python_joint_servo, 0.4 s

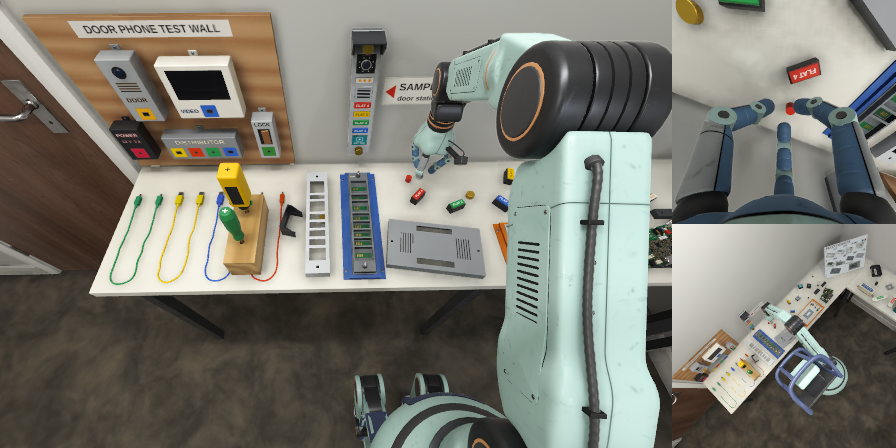R joints 3 41 76 0 53 -91, 581 -32 76, 0 0 -100, 3 100 0, 27, tips 0 -21 147, 18 11 147, -19 11 147. Torso joints 249. Base. Camera 42 209 682, 52 -1 -85, -1 -100 0
arm.servo_j([0.052, 0.720, 1.330, 0.007, 0.929, -1.597])
arm.gripper.move(0.027)
arm.move_thumb(0.000, -0.021, 0.147)
arm.move_index(0.018, 0.011, 0.147)
arm.move_middle(-0.019, 0.011, 0.147)
torso.move(0.249)
base.move(0.000, 0.000, 0.000)

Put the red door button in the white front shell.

arm.servo_j([0.010, 0.799, 1.257, 0.009, 0.913, -1.583])
